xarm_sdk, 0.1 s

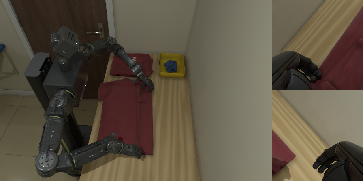R 467 -340 133, 14 2 -99, 98 17 14, 31, tips 13 18 104, 18 61 105, 4 61 105, -10 62 102, -23 63 92. L 522 236 24, 0 0 -100, -96 26 0, 40, tips 13 -13 104, 18 -66 106, 3 -66 105, -11 -66 102, -23 -68 92. Base. Camera 511 -841 1265, -4 65 -76, 100 7 1
right.set_servo_cartesian([467.0, -340.1, 133.2, 171.9, 0.0, 99.8])
right.set_gripper_position(325)
right.move_thumb(12.8, 17.6, 104.3)
right.move_index(17.8, 60.8, 105.2)
right.move_middle(3.6, 61.2, 104.7)
right.move_ring(-10.4, 61.9, 102.5)
right.move_little(-23.3, 63.2, 91.6)
left.set_servo_cartesian([522.4, 236.3, 24.3, -180.0, -0.3, -105.3])
left.set_gripper_position(425)
left.move_thumb(12.6, -13.1, 104.5)
left.move_index(17.6, -65.7, 105.5)
left.move_middle(3.3, -66.1, 105.4)
left.move_ring(-11.0, -65.8, 102.0)
left.move_little(-23.1, -67.9, 91.8)
base.move(0.0, 0.0, 0.0)

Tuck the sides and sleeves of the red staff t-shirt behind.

right.set_servo_cartesian([467.2, -340.1, 133.1, 171.9, 0.0, 99.8])
right.set_gripper_position(324)
right.move_thumb(12.6, 17.2, 104.3)
right.move_index(17.5, 61.3, 105.1)
right.move_little(-23.2, 63.3, 91.5)
left.set_servo_cartesian([520.3, 236.8, 24.7, -180.0, -0.3, -105.3])
left.set_gripper_position(322)
left.move_thumb(12.6, -18.2, 104.4)
left.move_index(17.7, -61.6, 105.5)
left.move_middle(3.3, -62.0, 105.4)
left.move_ring(-11.0, -61.6, 101.9)
left.move_little(-23.1, -63.9, 91.8)
